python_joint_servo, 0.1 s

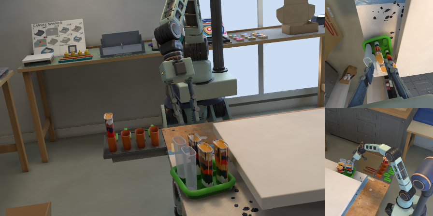R joints 19 28 -6 92 28 38 -50, 641 -188 196, 48 6 -87, -12 99 0, 37. Torso joints 247. Base. Camera 1758 -414 632, -94 13 -33, 17 98 -10
arm.servo_j([0.335, 0.480, -0.097, 1.610, 0.495, 0.662, -0.868])
arm.gripper.move(0.037)
torso.move(0.247)
base.move(0.000, 0.000, 0.000)

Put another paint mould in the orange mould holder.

arm.servo_j([0.328, 0.515, -0.085, 1.593, 0.505, 0.635, -0.869])
